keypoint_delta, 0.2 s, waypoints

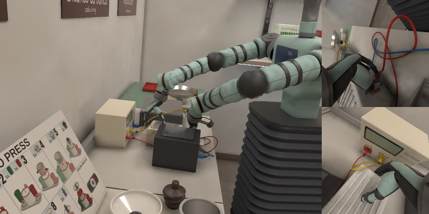R 17 490 1219, 32 89 -33, -89 40 20, 61, tips 13 0 104, 17 73 106, 3 73 105. L 159 540 1191, -36 92 -14, -25 -24 -94, 0, tips 17 -31 91, 17 -44 92, 5 -38 53. Base. Camera 574, 3 31 95, 100 -8 0

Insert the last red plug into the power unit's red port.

R503499498488506502513495496t500500500i500500500m501494499 L502499498495498498497500498t499490495i500510494m500501501 B500500500
